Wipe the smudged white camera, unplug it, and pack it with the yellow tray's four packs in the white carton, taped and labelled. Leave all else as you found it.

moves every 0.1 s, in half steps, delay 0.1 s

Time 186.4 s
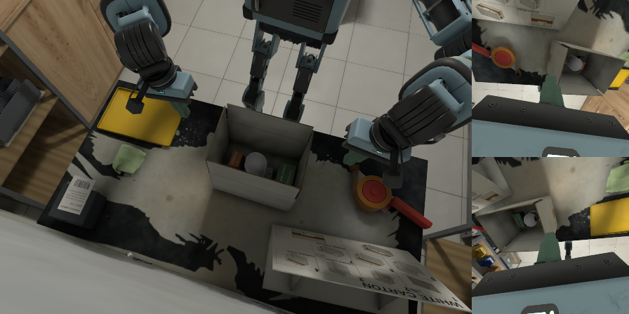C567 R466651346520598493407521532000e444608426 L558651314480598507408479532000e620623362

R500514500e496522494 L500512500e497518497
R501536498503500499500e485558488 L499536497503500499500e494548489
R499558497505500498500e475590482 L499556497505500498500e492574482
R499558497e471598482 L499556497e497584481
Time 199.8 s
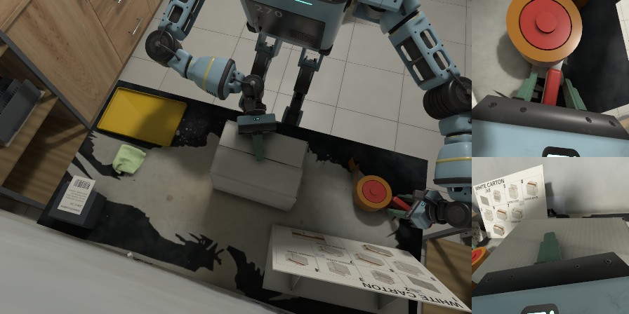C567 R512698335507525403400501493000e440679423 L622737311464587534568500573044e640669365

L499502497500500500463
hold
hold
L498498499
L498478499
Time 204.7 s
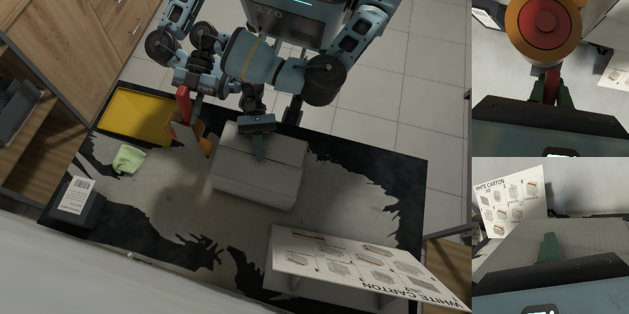C567 R512698335507525403400501493000e440678422 L464669350473550418595500469022e549646362

L530518488
L523506490
L518502492
L519500490
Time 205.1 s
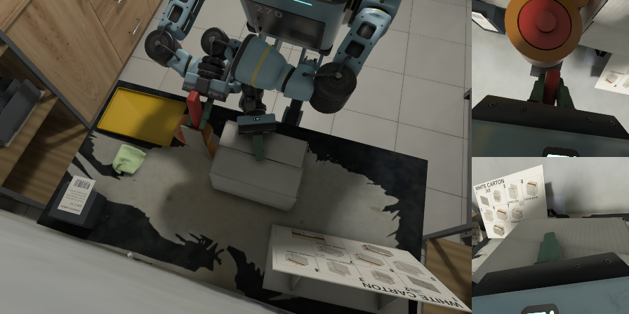C567 R512698335507525403400501493000e440678422 L469672348470550418594502467022e554647359

R493522497 L514486491e509480495
L512470492
L509462493
L509462493
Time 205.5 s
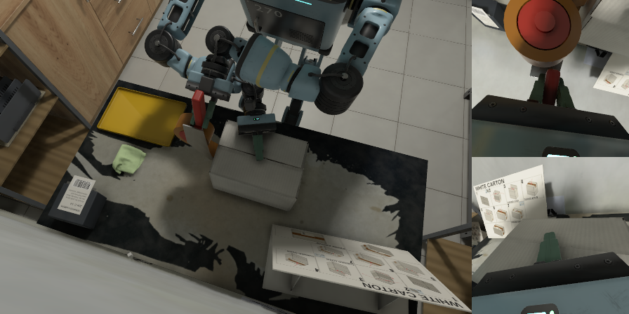C567 R512698335507525403400501493000e440678422 L471668348469550419594505467022e557644358

L509460493
L509460493
L509462493498500493500
L511466494500500496500
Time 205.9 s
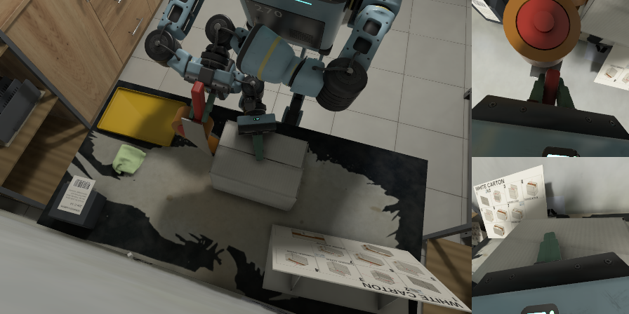C567 R512698335507525403400501493000e440678422 L472659347469550419594505467022e558640358

L511466494499498497500
L511470494500498500500
L517480490501500503500
L524490488502500507500
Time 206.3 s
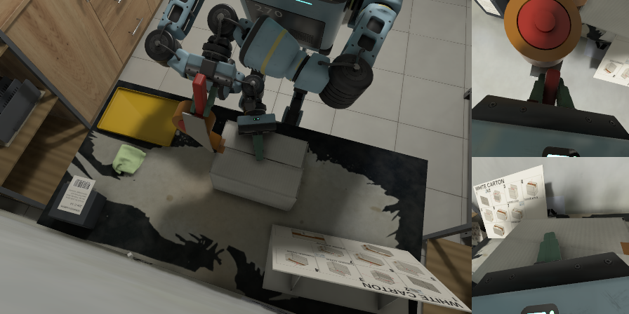C567 R512698335507525403400501493000e440678422 L474652347469550419594506467022e560637356

L529494486503500510500
L529498486503500508500
L527506487503500508500
L523514490503500510500
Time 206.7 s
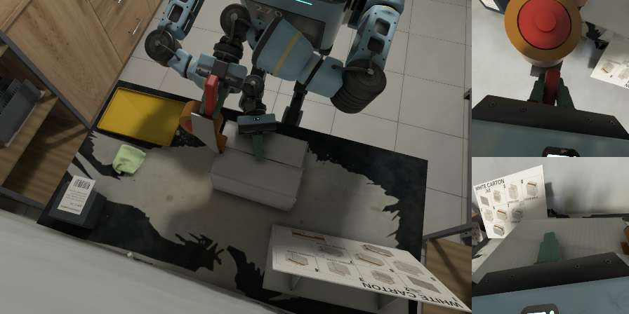C567 R512698335507525403400501493000e440678422 L480651344466550420594511467022e566639354

L524516488503500510500
L527516487505500509500
R498522499 L537516482504500510500
L547516480506500513500
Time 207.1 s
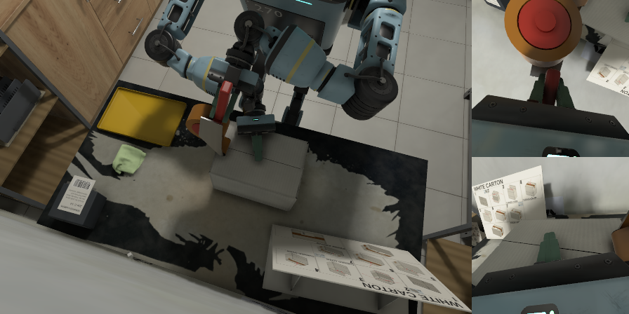C567 R511698334506525403400500494000e440678422 L487653342461549422592521468022e576643350

L552516478506500511500
R498520499 L549516479505500509500
R498504499 L530514484
R501488509
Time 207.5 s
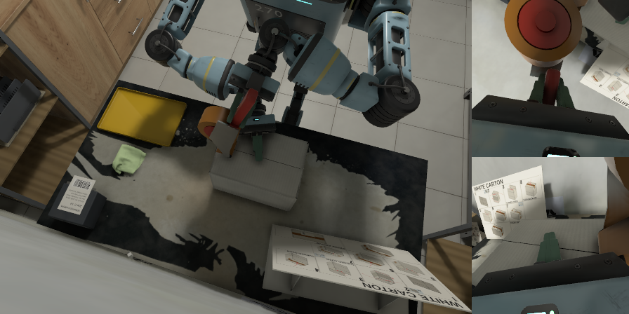C567 R512698334506525403400500494000e440677422 L497654339456547423589533469022e589647348

R517484554e495500502 L500514496500500496500
R532494594e498516510 L503514497
R525518572e504526512 L528516490501500503500
R510532523e506522511 L554520478503500508500
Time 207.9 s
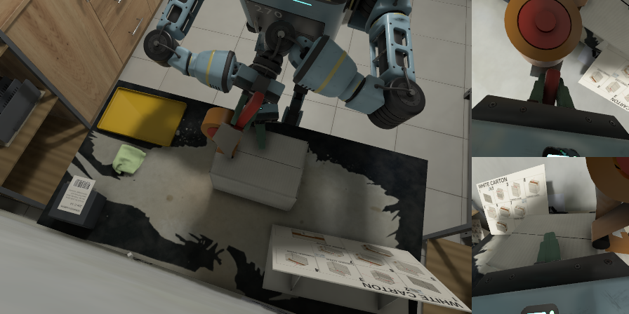C567 R515697346506527404400500494000e439679423 L498654338455547424589533469022e589647348

R504528501 L565522472505500509500
L567524471506500507500
L565524472506500507500
L565524472504500506500
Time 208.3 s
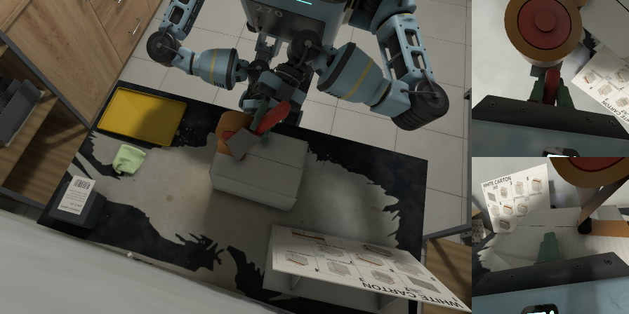C567 R517698349506525403400501494000e440681425 L511655334450544426584545470022e607652349

L567524471504498506500
L569524472504498506500
L567524473502500505500
L565526472503500503500
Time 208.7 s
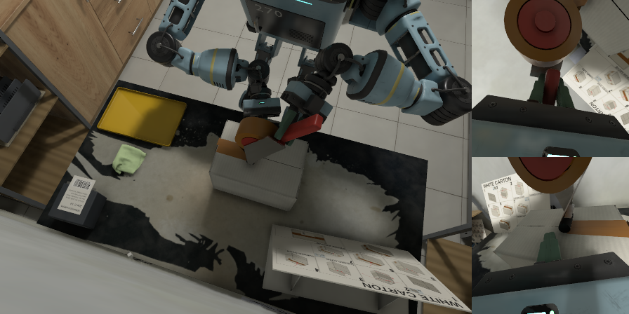C567 R516698349506524403400501494000e440681425 L527657328444540427577558473022e633655357

L565528472505500504500
L567528471505500504500
L567528471503500503500
L567528473503500503500
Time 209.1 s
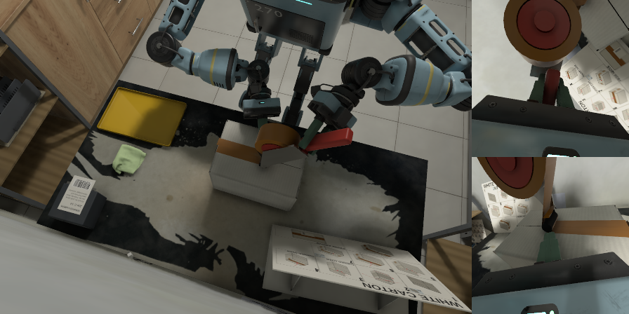C567 R516698349506524403400501494000e440681425 L541660323439536429570567475022e651653369

L567530471503498503500
L567530471503498503500
L567528471503500503500
L567528471503500503500
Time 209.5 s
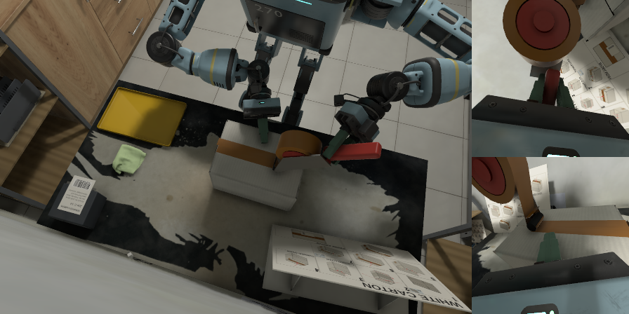C567 R516698349506524403400501494000e440681425 L555664319435532431561576478022e664647383

L569526472503498503500
L567524473503498503500
L552516478502498501500
L537508482501498496500
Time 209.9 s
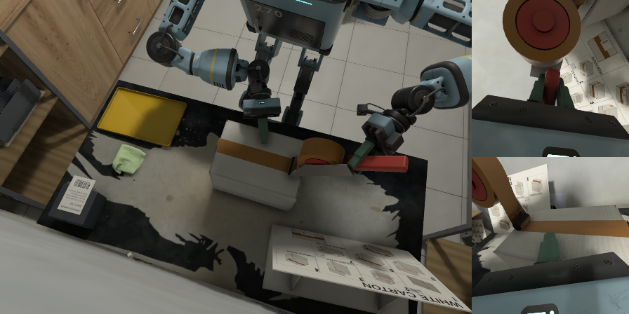C567 R516698349506524403400501494000e440681425 L567666314433528432555581480022e670642391

L529504486501500496500
L531502487503500499500
L538510485502498501500
L539514483500500504500
